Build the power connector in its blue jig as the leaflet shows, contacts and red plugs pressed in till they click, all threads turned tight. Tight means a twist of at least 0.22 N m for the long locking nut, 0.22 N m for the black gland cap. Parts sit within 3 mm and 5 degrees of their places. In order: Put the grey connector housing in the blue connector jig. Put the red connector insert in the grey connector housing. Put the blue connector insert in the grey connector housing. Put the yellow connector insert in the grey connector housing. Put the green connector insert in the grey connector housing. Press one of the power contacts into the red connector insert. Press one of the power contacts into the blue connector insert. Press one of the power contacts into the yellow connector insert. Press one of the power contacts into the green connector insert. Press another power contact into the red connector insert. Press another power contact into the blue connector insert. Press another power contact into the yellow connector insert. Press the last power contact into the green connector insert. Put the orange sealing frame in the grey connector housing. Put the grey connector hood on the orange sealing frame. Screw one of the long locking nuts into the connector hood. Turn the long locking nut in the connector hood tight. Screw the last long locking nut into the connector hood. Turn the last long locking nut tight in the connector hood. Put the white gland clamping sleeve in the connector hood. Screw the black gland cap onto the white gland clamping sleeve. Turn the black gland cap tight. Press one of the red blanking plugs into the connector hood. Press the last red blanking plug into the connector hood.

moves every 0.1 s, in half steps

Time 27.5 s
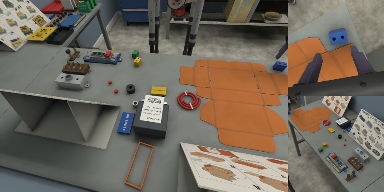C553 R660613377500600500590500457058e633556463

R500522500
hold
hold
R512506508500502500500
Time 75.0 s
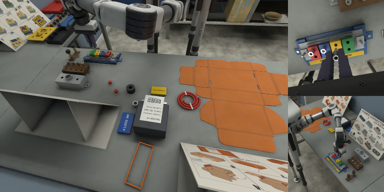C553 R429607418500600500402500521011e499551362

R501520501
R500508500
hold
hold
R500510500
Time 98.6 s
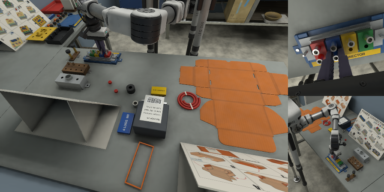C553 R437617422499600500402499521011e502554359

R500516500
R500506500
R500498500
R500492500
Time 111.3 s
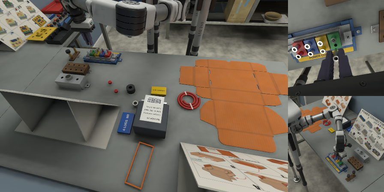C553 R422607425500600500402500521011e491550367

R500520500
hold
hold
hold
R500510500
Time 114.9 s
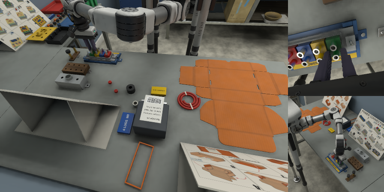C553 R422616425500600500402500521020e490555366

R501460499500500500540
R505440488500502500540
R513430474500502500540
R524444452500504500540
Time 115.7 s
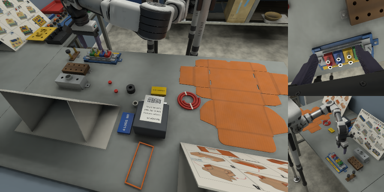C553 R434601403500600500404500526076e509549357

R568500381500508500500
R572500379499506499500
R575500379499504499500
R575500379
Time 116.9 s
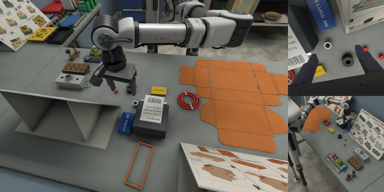C553 R481601330500600500405500532076e566557353

R559500370
R553502368
R547502368500500500500
R539500377
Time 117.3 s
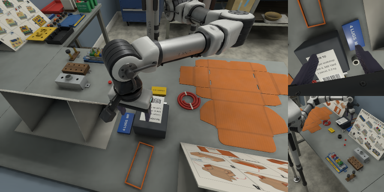C553 R492601303500600501405500532076e567557354

R533500393
R523502416
R515506441
R507514468
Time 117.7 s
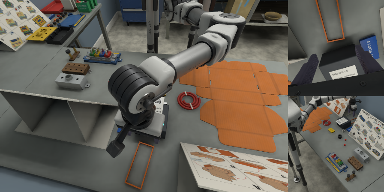C553 R498602288500600501405500532076e561558352

R501520487
R498516496
hold
hold
hold
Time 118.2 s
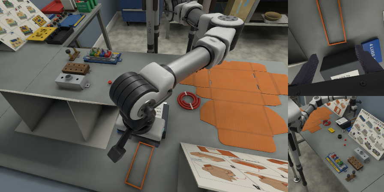C553 R498604287500600500405500532076e560559351

R497516495
R493536486
R489562477500502500500
R487576470
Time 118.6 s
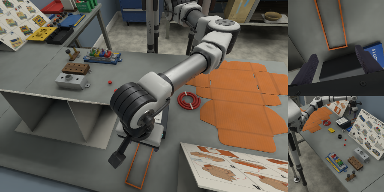C553 R497611284500600500405500532076e558562350

R485584471
R489578477500502500500
R492560485
R498542493
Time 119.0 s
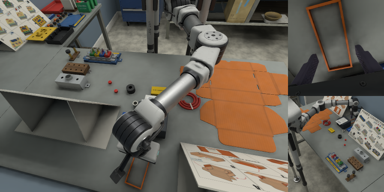C553 R495626280500600500406500533076e553570349

R499520499
hold
R500500500
R500500500499500501497
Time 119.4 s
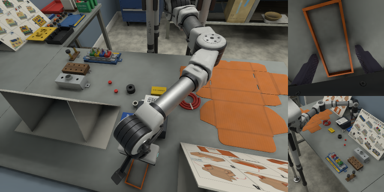C553 R495629279500600500406500533076e553572349

R500500500499500501497
R500500500500500500497
R500500500500500500497
R500500500500500500497
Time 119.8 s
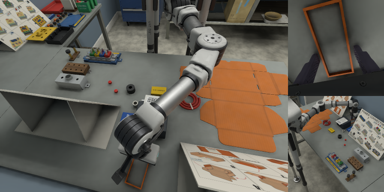C553 R495629279500600500406500533070e553572349

R500500500500500500497
R500500500500500500497
R500500500500500500497
R500500500500500500497
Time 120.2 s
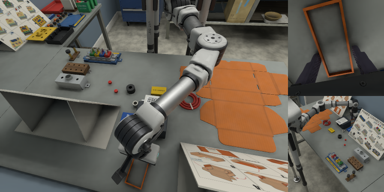C553 R495629279500600500406500533064e553572349

R500500500500500500497
R500500500500500500497
R500500500500500500497
R500500500500500500497
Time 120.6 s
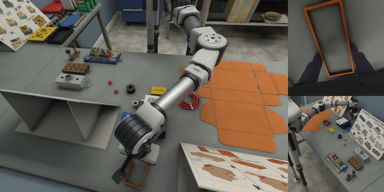C553 R495629279500600500406500533058e553572349

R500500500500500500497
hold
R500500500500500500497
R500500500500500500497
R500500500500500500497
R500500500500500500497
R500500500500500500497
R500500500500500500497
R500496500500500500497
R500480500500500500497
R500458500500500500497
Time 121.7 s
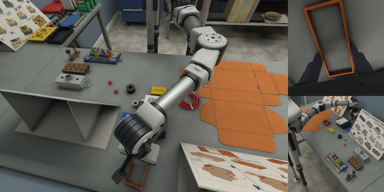C553 R495628279500600500406500533057e553571349

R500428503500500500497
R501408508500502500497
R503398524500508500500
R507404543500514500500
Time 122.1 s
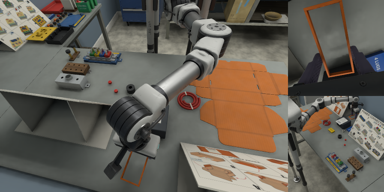C553 R495611281500600499406500535058e554562350

R511424569501520499500
R514446590501526499500
R514466608500532500500
R513474618501534501500
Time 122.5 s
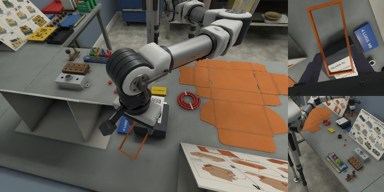C553 R496599298500600499414501551057e567556354

R506482626503536500500
R497486631503538500497
R483492631501540499497
R474494629500538500497
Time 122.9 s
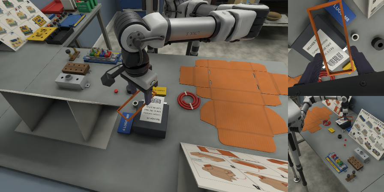C553 R495595324500600499430501572057e578554358

R463498627503538500497
R455502626503536500497
R445506622503536500497
R438508619501536501497
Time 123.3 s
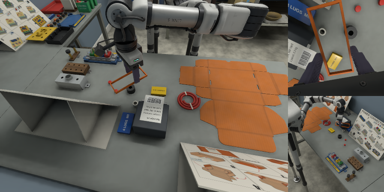C553 R486595349500600499451501587057e575553357

R432510616501534501497
R429510613500534500497
R423512611500532500497
R422512610503532500497
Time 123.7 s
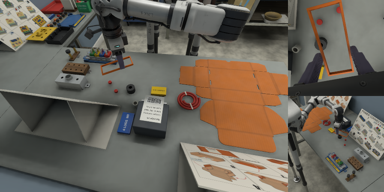C553 R471597372500600499473501596057e558552352

R423512608503532500497
R423512608501532501497
R425512610501532501500
R427510609501532501497
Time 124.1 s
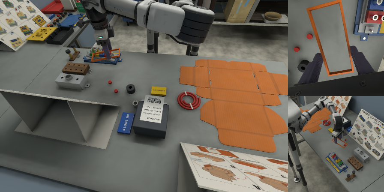C553 R454600394500600500495500600057e534550351

R434508602500530500500
R442508593500528500500
R451514580501524501500
R461528565501520501500
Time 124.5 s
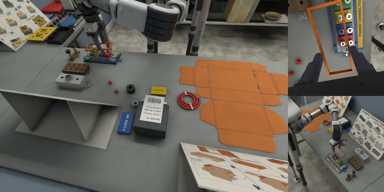C553 R442602413500600500515500599057e512550356

R474548544501512501500
R486562525500506500497
R494558510500502500497
R497544503501502501497
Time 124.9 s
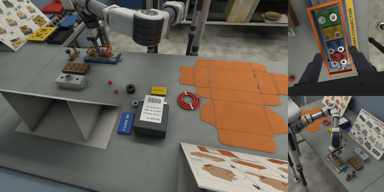C553 R438613419501600500521500598057e504555358

R500524500
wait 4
R500500500
hold
hold
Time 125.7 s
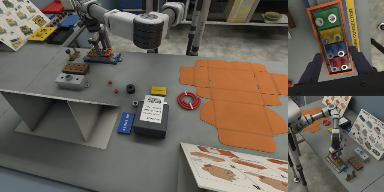C553 R438616419500600500521500598057e504557357

R500514500500498500500
R500526500500496500500
R500530500
R500524500
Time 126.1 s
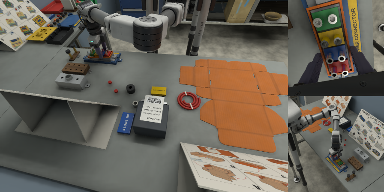C553 R438621419500600500520500598057e504558357

R500514500
hold
hold
R500510500
R500518500499500499513
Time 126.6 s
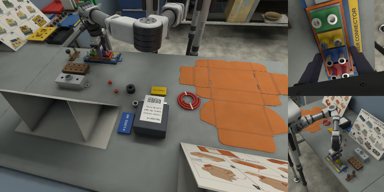C553 R438622419499600500520500598057e504559357

R499516501
hold
hold
R501496499
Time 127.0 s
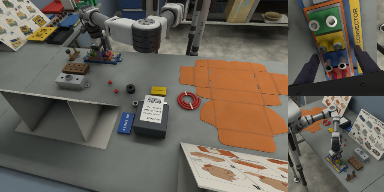C553 R438624419500600500520500598070e503560357

R501478499
R500456500
R499432499500498500500
R497416497500496500504
